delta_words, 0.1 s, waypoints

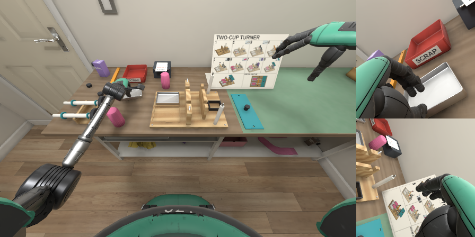R 348 180 346, 6 91 41, -69 -26 67, 96, tips 15 -12 123, 21 106 124, 4 106 125, -13 107 122, -28 104 102. L -279 439 536, -10 93 36, 25 38 -89, 18, tips 15 -30 124, 24 -63 126, 6 -63 125, -10 -40 66, -22 -39 60. Base. Head 0 46. Camera 494, 0 78 62, 100 0 0

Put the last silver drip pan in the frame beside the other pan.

R away 1 tipaway 1t500500500r500500500 L down 27 tipaway 0 close 6t500498500i500502500m500502500r500500499l501500499 B500500500 E503497
